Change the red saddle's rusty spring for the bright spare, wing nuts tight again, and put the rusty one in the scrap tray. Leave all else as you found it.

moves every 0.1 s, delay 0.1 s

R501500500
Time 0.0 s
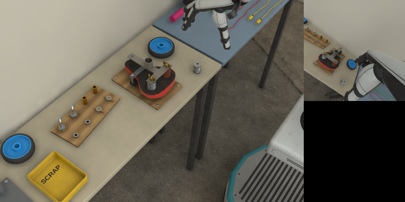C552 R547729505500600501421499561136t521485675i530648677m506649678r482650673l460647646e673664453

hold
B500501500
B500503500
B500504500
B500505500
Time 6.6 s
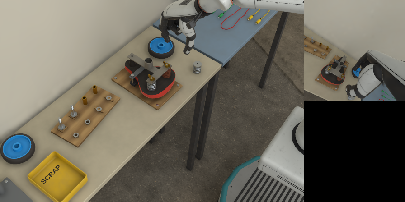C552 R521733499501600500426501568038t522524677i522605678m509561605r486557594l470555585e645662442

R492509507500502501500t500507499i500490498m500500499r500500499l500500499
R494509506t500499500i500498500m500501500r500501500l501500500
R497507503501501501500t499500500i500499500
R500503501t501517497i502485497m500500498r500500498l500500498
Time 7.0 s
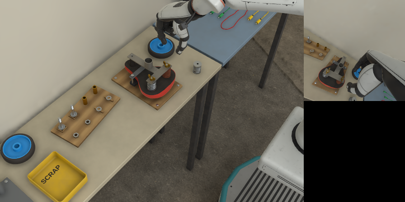C552 R518737501500600499428501569030t522530676i522600678m509562605r486557594l470555585e640662445

Rt500501500i499500500m500500501r500499500l499500500
R501498501500500500500t500498501l500500501
Rr500500501
Rl501500500
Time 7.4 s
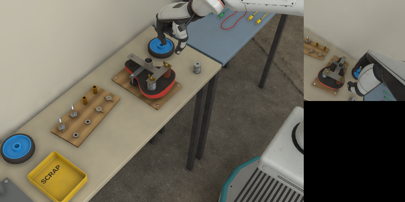C552 R517737502500600500428500570026t521533676i522600678m509562606r486556594l470555585e640662445

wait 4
R502499500
hold
hold
R501499500
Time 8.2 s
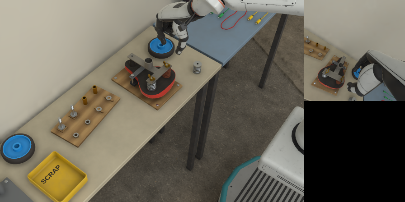C552 R518737502500600500428500570028t521532677i521601678m509562606r486557594l470555585e640662445

hold
R501500499
R505506496500502500500
R509514491500505500500
R512521488500507500500
R514526486500507500500
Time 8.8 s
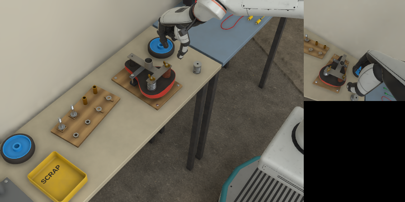C552 R520741499500600500432500573028t521532677i521601678m509562606r486557594l470555585e641662444

R511525490500506500500
R506520495500504500500
R503517498
R501515500
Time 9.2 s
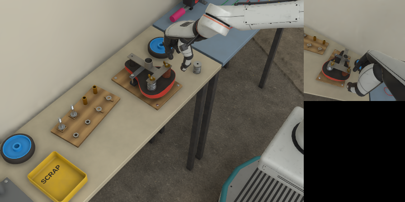C552 R523751495500600500438500578028t521532677i521601678m509562606r486557594l470555585e644662443

R495509502
R490502503
R488499501
R490499498
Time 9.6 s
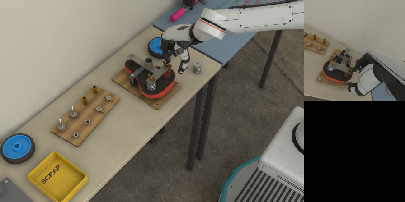C552 R520755496500600500438500578028t521532677i521601678m509562606r486557594l470555585e640662444

R492499496
R494499495
R496499493
R497499492
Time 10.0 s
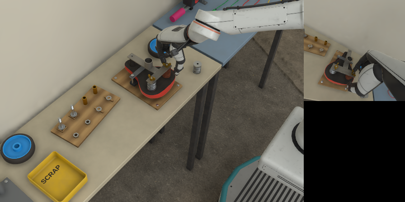C552 R517755494500600500438500578028t521532677i521602678m509562606r486557594l470555585e637663445

R498499494500500500500
hold
R501499499i501498500
hold
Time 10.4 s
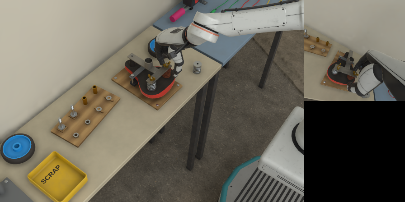C552 R516755492500600500438500578029t521532677i521602678m509562606r486557594l470555585e636663445

hold
Ri500498500
hold
Ri500497500
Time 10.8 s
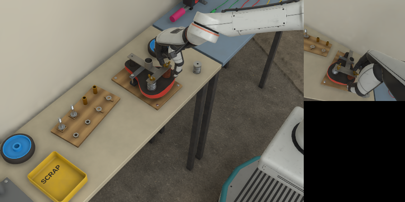C552 R516755492500600500438500578029t521532677i522602678m509562606r486557594l470555585e636663445

R501499499
R502499494
R504499488i499498499
R513499487
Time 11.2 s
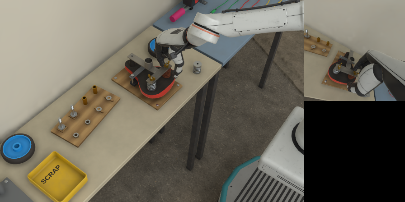C552 R516755491500600500438500578028t521532677i522601679m509562606r486557594l470555585e637663444

R522499492i499497499
R523499506
R517499519
R501500524i499500500
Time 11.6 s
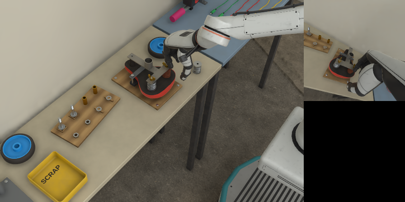C552 R524754490500600500438500578027t521532677i521598677m509562606r486557594l470555585e644662443

R486500520i500501500
R478500507i500503501
R478499492
R489498479i500502501
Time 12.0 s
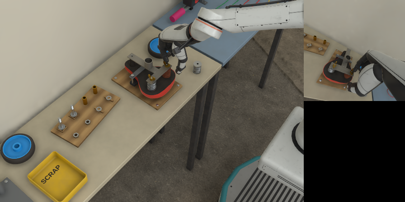C552 R518755495500600499438501578028t521532677i521600678m509562606r486557594l470555585e638662445

R503499475
R518499484
R525498496i500498499
R521498512
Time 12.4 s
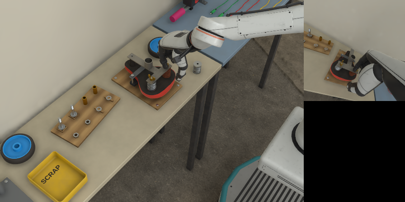C552 R520754488500600500438500578029t521532677i522602679m509562606r486557594l470555585e640662443

R511499524
R495500524
R481500515
R477500500i499502500
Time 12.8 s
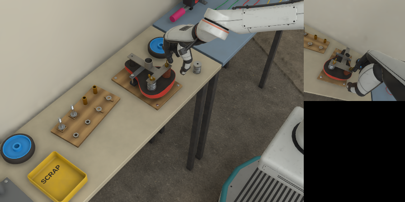C552 R522754495500600499438500578027t521532677i522599678m509562606r486557594l470555585e642662443

R482500485i499502500
R496499477
R511498477
R522498489
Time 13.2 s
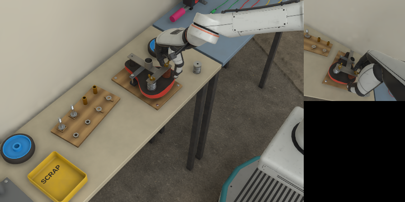C552 R517754489500600500438500579029t521532677i521603678m509562606r486557594l470555585e637663444

R525499504i500498500
R516499518i500498500
R504499525
R488500520
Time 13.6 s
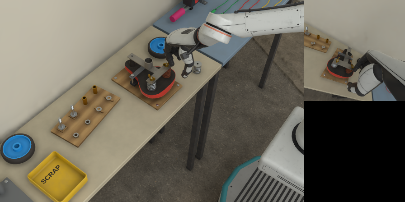C552 R524754492500600500438500578028t521532677i521600678m509562606r486557594l470555585e644662443

R478500509
R478500493
R487499480
R503498476
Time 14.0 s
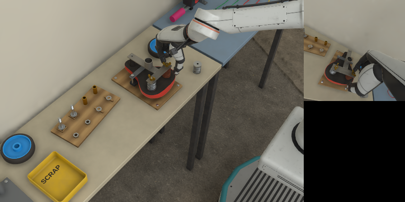C552 R516754493501600499438501578028t521532677i521602678m509562606r486557594l470555585e637663445

R517498481
R524498496
R523499512i500498500
R511500522
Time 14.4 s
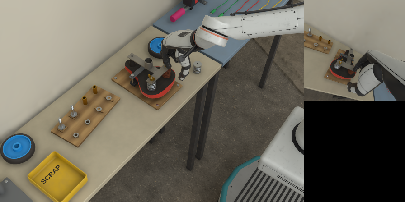C552 R522754488500600500438500578028t521532677i521601678m509562606r486557594l470555585e643662443

R496500525500501500500
R485500516500507499500
R480500503500515499500
R481499494501518500500
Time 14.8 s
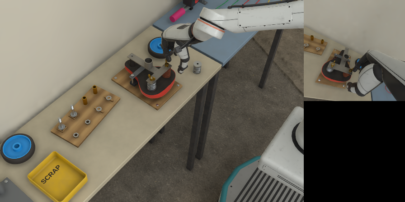C552 R520754496500600499444501583028t521532677i521600678m509562606r486557594l470555585e640662444

R485499492501518500500i500501501
R490500497501518500500i500501500
R493500504501518500500
R497500508500518500500
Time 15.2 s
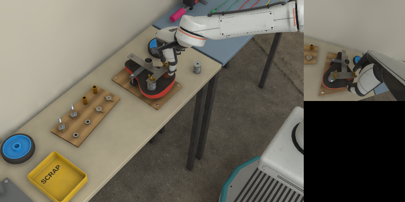C552 R514754495500600500469500595028t521532677i521601678m509562606r486557594l470555585e628664446

R500500507500517499500
R502500505500511499500
hold
hold
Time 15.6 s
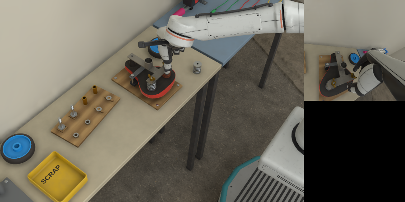C552 R513754497500600500489500599028t521532677i522601678m509562606r486557594l470555585e621666447

R501499500500500500500
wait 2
R504499501501505500500t500503500i500498500
R507499502502510500500t500506500i500495500
R507499502502511500500i500495500
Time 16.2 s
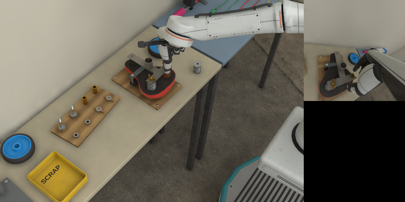C552 R514754497500600500492500600028t521532677i522601678m509562606r486557594l470555585e620666447

R507500502502511500500t500505500i500495500
R508500502502512499500t500505500i500495500
R507499502502511499500t500505500i500495500
R504499502501506500500t500505500i500494500
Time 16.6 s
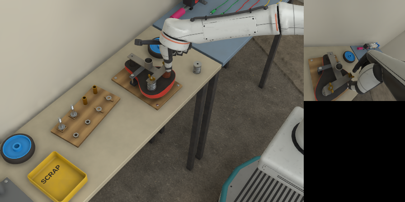C552 R517754498500600503510497599017t522539677i522595678m509562606r486557594l470555585e617667447

R503500501500502500500t500505500i500494500
R502500500t500505500i500494500
Rt499505500i500494500
R501499500t499505500i500494500
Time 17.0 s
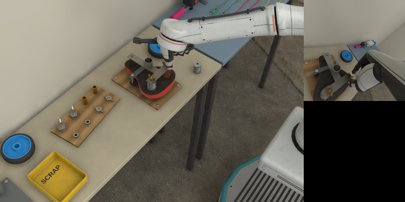C552 R517754499500600504515496599007t522546677i522588678m509562606r486557594l470555585e616668447

Rt500505500i501494500
Rt500505500i501494500
Rt500505500i501494500
Rt500505500i501494500
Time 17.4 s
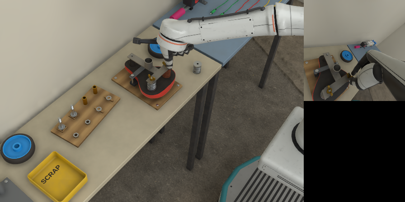C552 R517754499501600504515496599000t521552677i523580679m509562606r486557594l470555585e616668447

Rt500506500i500495500
Rt500503499i500496499
Rt501507497i501491496m500500497r500501497l500500498
R501500500500499500500t502513495i502488495m500499495r500500496l501500496
